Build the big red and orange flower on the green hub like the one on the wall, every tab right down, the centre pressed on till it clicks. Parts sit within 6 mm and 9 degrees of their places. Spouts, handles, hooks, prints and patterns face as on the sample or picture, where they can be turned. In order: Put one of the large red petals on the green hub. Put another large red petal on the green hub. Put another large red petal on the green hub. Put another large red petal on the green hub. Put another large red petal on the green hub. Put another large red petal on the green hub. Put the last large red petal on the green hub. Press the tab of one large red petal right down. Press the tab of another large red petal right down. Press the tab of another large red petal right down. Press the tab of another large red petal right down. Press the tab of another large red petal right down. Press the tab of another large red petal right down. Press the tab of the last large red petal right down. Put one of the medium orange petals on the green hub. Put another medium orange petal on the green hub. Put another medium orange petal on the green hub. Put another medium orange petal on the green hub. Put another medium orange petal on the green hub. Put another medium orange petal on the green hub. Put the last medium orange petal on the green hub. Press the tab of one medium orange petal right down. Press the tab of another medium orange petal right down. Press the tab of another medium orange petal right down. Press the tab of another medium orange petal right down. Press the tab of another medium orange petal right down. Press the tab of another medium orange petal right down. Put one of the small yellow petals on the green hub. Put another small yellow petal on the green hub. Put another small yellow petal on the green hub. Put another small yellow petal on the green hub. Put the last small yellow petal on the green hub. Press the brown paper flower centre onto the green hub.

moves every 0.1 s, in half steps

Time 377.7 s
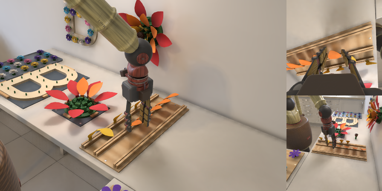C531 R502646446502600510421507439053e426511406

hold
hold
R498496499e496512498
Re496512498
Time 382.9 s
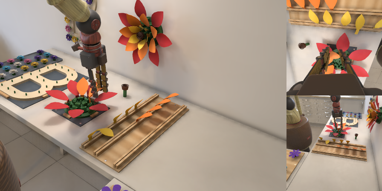C531 R463636484508599510454513412035e402503415

R499504497
R501502498
R501502498
R502504496
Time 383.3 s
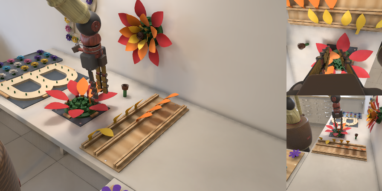C531 R463638484508599510453513412035e402504415

R500504496
R500504496
R500506496
hold
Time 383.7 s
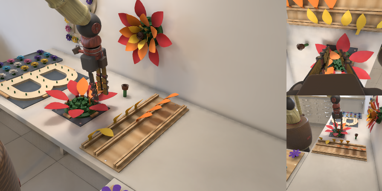C531 R463639484508599511453513412035e403505416

hold
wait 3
R496500498500502500500
R496502498499502497500
R497504496
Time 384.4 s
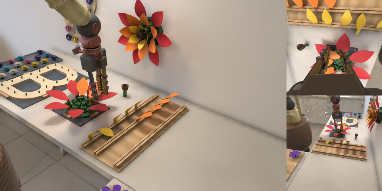C531 R463639484509599510453513413035e403505416

R497506496
R497506496
R497508496
R495508496
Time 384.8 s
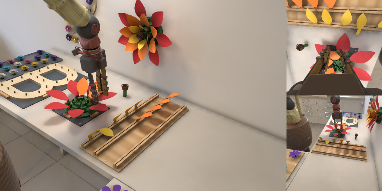C531 R463641484510599510453514413035e403505416

R495508496
R495508496
R496508498
R496508498
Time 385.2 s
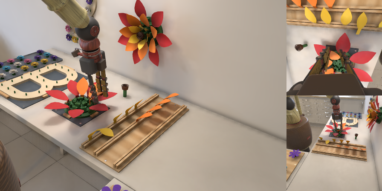C531 R463642484510599510453514413035e403506417

R495508496
R495506496
hold
hold
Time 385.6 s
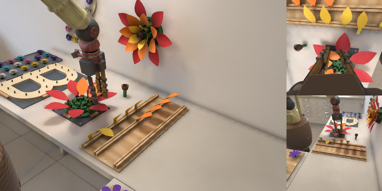C531 R463643484509599510453513413035e403506417

hold
hold
R499500497500500500519
hold
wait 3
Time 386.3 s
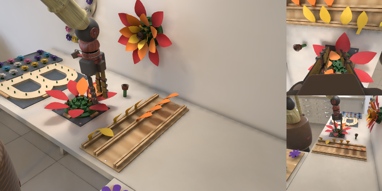C531 R463643484509599510453513413039e403506417

hold
hold
hold
hold
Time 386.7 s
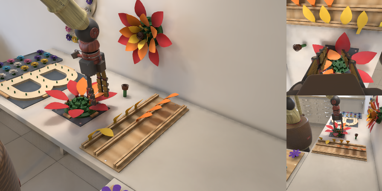C531 R463643484509599510453513413054e403506417

hold
R503476495
R510456489500502500500
R536450475501508503500
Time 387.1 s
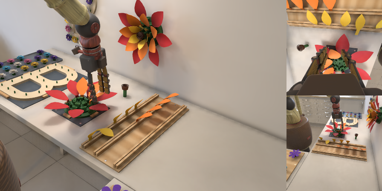C531 R464639483510599510452513413054e402504415

R565460460500514504500
R587472453499520506500
R595480450499522506500
R596490448499522506500
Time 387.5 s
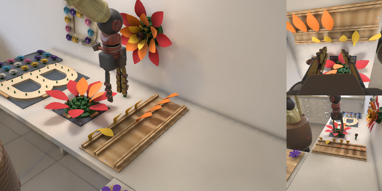C531 R483632473506599509439511422054e409504413

R596494448500522504500
R594496447500524504500
R590496450500522504500
R580498456501518503500
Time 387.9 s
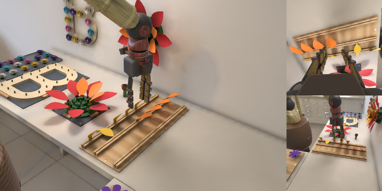C531 R504632462502600509426508433054e422508412

R565500465501516503500
R542510478500510500500
R520518490500506500500
R504514497
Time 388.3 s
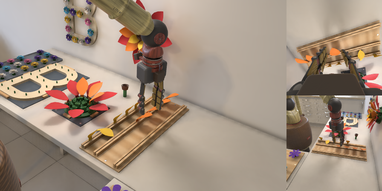C531 R512636458501600509421506439054e430512411

R500502500
hold
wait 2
R498498499
hold
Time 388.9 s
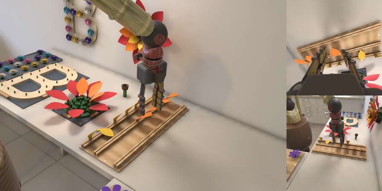C531 R512636458502600509422507438054e430513411

hold
hold
hold
hold
R496496500
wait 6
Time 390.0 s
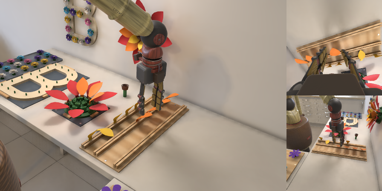C531 R512636458502600509422507438054e430512411

R497510501
R496526503501498498500
R496534503
R496532503
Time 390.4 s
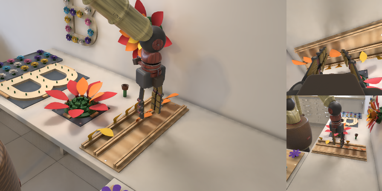C531 R512641459502600509422507438054e431514412

R494526504
R491520505498500499500
R495510502
R496502500
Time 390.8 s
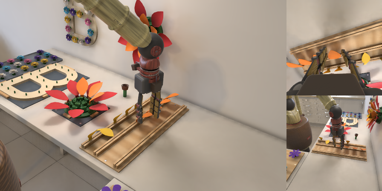C531 R511646460502600508422507438054e433517414

R498498499
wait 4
R498496499500500500480
hold
hold
hold
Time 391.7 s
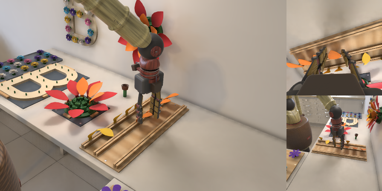C531 R511646460502600508422507438053e433517414

hold
Re500512500
hold
hold
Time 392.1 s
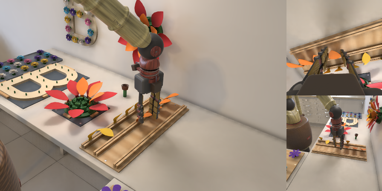C531 R511646460502600508422507438044e432517414

hold
hold
hold
hold
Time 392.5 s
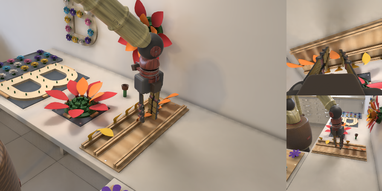C531 R511646460503600509422507438035e432517414

hold
R496476498
R496450498
R498418499
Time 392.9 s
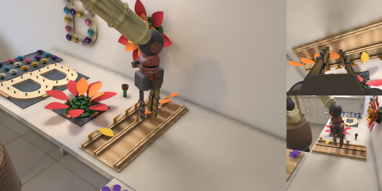C531 R511641460503600509422507438034e431515413

R491404500500502500500
R462410506501508498500
R428430512499516497500
R403458518499522497500
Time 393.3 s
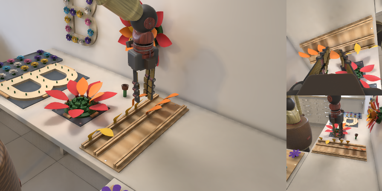C531 R503624461505600508418509443034e419505409

R392480522499524497500
R389494520497524496500
R389498518499526497500
R389498518498526499500
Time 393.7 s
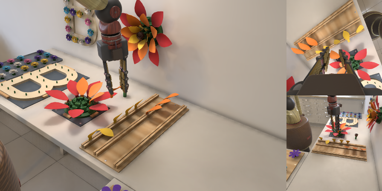C531 R479621466510599506409511459034e402498406

R388498518498526499500
R391504519498526499500
R399514516498524499500
R429534510500516500500
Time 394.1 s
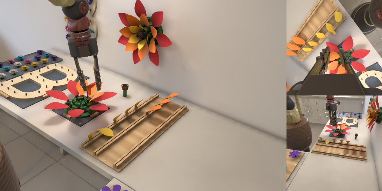C531 R456623470513599502404513477034e390496403

R460550505499508502500
R484550501
R496538498
R500518496502500501500
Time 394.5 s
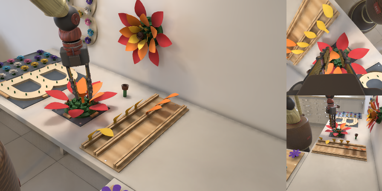C531 R451634471513599500403513481034e392498407

R500504496
hold
R499498497
hold
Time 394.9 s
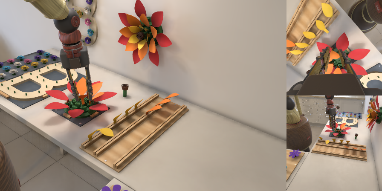C531 R450634471513599501403513481034e392499407

hold
hold
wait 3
R502496496
hold
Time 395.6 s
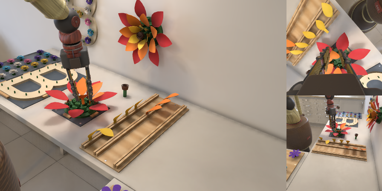C531 R451635471513599501403513481034e392499407

hold
R500498496
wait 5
R501500498
R502504496498498499500
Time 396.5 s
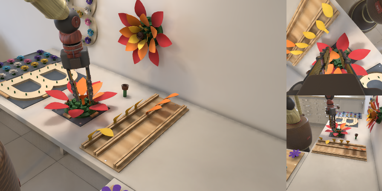C531 R451635471513599501403513481034e392499407

R500508496
R499508497
R499506497
R501502498
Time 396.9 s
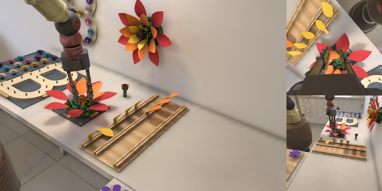C531 R451637471513599500403513480034e393500408

R502502496
R502504496
R500504496
R500504496
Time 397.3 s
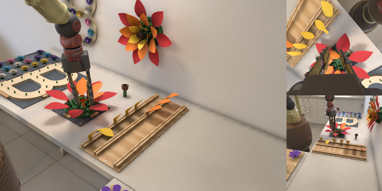C531 R451638470513599500403513480034e393500409

R500506496
R499506497
Re503514504
hold
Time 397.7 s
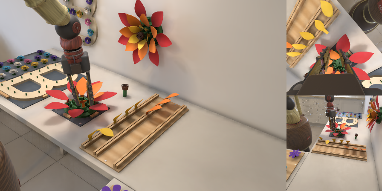C531 R451639470513599500403513480034e394501409

R499500497
hold
hold
R498500499496498500500
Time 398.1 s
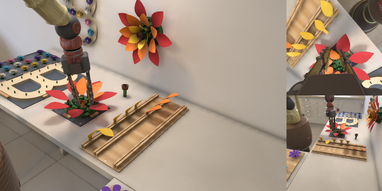C531 R451640470513599500403513480034e393501409

R497500501495498497500
R497502501
R498504499498500499500
R498506499
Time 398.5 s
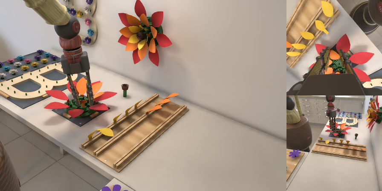C531 R451640470515599497403514479034e394501410

R498508499
R497508501
R497508501
R497506501
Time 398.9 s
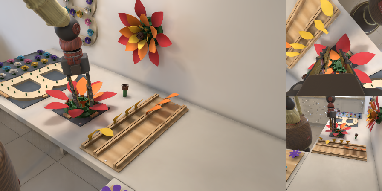C531 R451642471515599497403514479034e394502411

R498506499
R498506499
R498508499
hold
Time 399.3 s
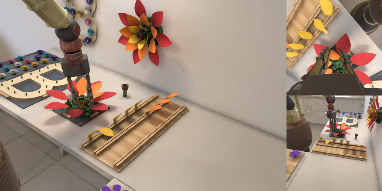C531 R451643471515599497403514479035e395503412

hold
hold
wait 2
R498500499502500501519
hold
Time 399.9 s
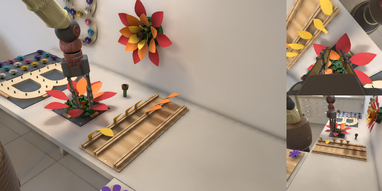C531 R451643471514599497403514479034e395503412

hold
hold
hold
R500496496
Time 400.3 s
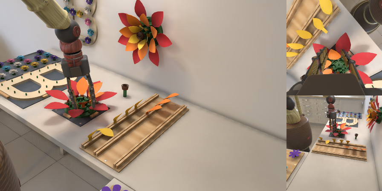C531 R451644471514599498403513479054e395503412

hold
hold
hold
hold
